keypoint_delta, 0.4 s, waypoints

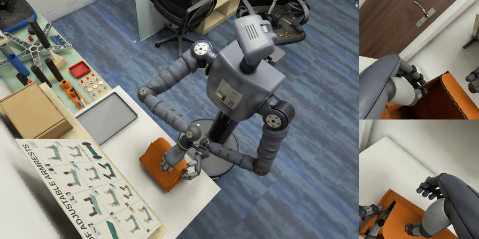R 51 1056 286, -4 100 -4, -71 -6 -70, 66, tips 15 6 124, 21 87 125, 4 87 125, -13 88 122, -27 90 109. L 98 1145 265, -91 3 -41, -41 7 91, 0, tips 16 -38 124, 21 -54 125, 4 -53 125, -12 -51 122, -27 -53 109. Base. Camera 2015, 7 89 45, 100 -7 0

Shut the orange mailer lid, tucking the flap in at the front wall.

R498525507503500503496499498t500500500i500499500m500500500r500500500 L500500500499501500499501500t504468483i498517492m501511494r500505497l500500500 B500500500
